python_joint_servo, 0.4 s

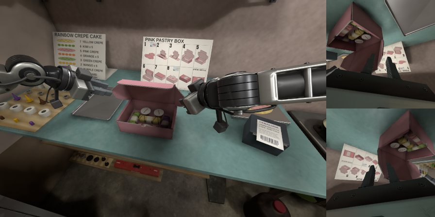R joints 111 30 -111 122 -135 54 63, 477 -3 180, 68 38 -62, -66 70 -29, 32. L joints 114 87 -115 119 -91 38 -20, 479 304 180, 67 -39 -63, 67 69 28, 32. Torso joints 357. Base. Camera 122 16 438, 74 14 -66, 18 -98 0
right.servo_j([1.931, 0.526, -1.946, 2.133, -2.358, 0.939, 1.103])
right.gripper.move(0.032)
left.servo_j([1.988, 1.524, -1.999, 2.075, -1.580, 0.658, -0.345])
left.gripper.move(0.032)
torso.move(0.357)
base.move(0.000, 0.000, 0.000)

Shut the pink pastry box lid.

right.servo_j([1.945, 0.791, -2.028, 2.117, -2.269, 0.493, 0.640])
left.servo_j([1.941, 1.503, -1.982, 1.750, -0.829, 0.775, -1.296])
